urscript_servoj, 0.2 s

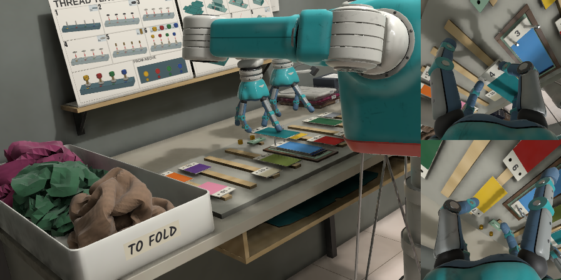R joints 81 46 -74 101 88 -86 -8, 455 -152 102, 0 -1 -100, 20 98 -1, 57, tips 0 -35 123, 92 0 112, 0 35 123, -90 0 114. L joints 94 26 -85 86 -85 78 -24, 450 15 102, 0 0 -100, -20 -98 0, 42, tips 0 27 122, 75 0 121, 0 -28 123, -82 0 120. Torso joints 415. Base. Camera -318 1101 456, 63 -73 -27, -77 -62 -13
servoj([1.4060, 0.8114, -1.2913, 1.7648, 1.5293, -1.5045, -0.1379]) # right
rq_move(139) # right
set_thumb([0.000, -0.035, 0.123]) # right
set_index([0.092, 0.000, 0.112]) # right
set_middle([0.000, 0.035, 0.123]) # right
set_ring([-0.090, 0.000, 0.114]) # right
servoj([1.6379, 0.4522, -1.4812, 1.5013, -1.4836, 1.3694, -0.4161]) # left
rq_move(171) # left
set_thumb([0.000, 0.027, 0.122]) # left
set_index([0.075, 0.000, 0.121]) # left
set_middle([0.000, -0.028, 0.123]) # left
set_ring([-0.082, 0.000, 0.120]) # left
set_torso([0.415])
set_base([0.000, 0.000, 0.0000])

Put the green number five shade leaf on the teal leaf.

servoj([1.3507, 0.9307, -1.2822, 1.7753, 1.5229, -1.4840, -0.2546]) # right
set_thumb([0.000, -0.036, 0.123]) # right
set_index([0.096, 0.000, 0.108]) # right
set_ring([-0.094, 0.000, 0.110]) # right
servoj([1.6704, 0.3131, -1.4676, 1.3791, -1.4722, 1.3835, -0.3943]) # left
rq_move(200) # left
set_thumb([0.000, 0.015, 0.117]) # left
set_middle([0.000, -0.009, 0.115]) # left
set_ring([-0.084, 0.000, 0.118]) # left
